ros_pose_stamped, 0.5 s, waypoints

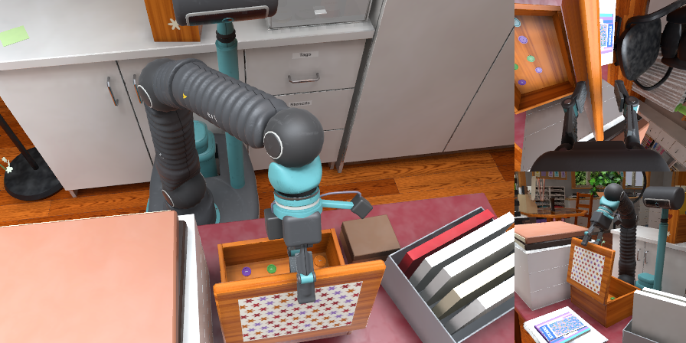R 515 224 910, 53 1 -85, 85 2 53, 45. Camera 740 131 1523, -58 7 -81, 13 99 -1
pose: {position: {x: 0.5152, y: 0.2241, z: 0.9097}, orientation: {x: 0.671, y: 0.688, z: 0.198, w: 0.192}}
gripper: {position: 0.0454}

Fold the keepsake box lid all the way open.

pose: {position: {x: 0.5749, y: 0.2255, z: 0.9093}, orientation: {x: 0.675, y: 0.692, z: 0.183, w: 0.181}}
gripper: {position: 0.0453}
